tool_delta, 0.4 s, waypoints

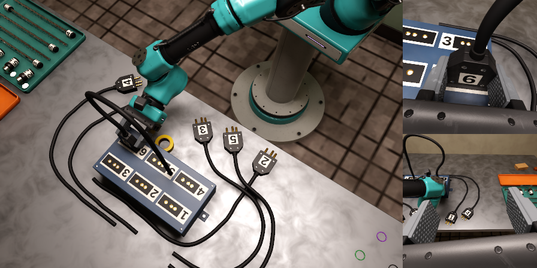R -123 501 760, -59 22 -78, -81 -20 55, 94. L -209 808 351, -54 34 -77, -82 0 58, 54. Camera 907, -2 91 41, 100 3 0

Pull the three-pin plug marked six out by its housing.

R500500500 L530500489500501500486
